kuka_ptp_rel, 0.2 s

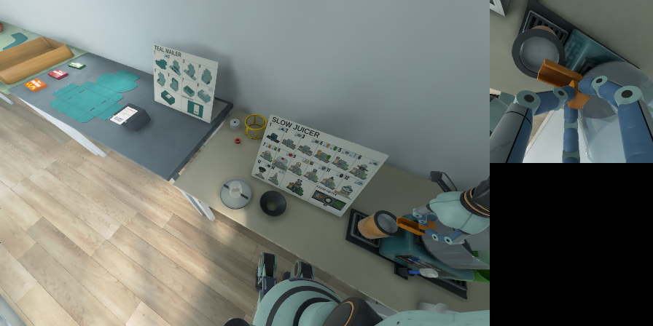R joints 38 0 126 -3 40 70, 260 -254 977, 0 -17 -98, -26 -95 17, 12, tips 0 -3 144, 16 8 145, -18 10 145. Torso joints 228. Base. Camera 42 226 1462, 52 12 -85, 23 -97 0

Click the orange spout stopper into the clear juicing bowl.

PTP_REL {A1 -0.13, A2 1.09, A3 0.66, A4 -0.17, A5 -1.73, A6 0.32}
GRIP(26.5)
SET_thumb({thumb_x 0.0, thumb_y -1.1, thumb_z 1.0})
SET_index({index_x -1.0, index_y 0.0, index_z -1.0})
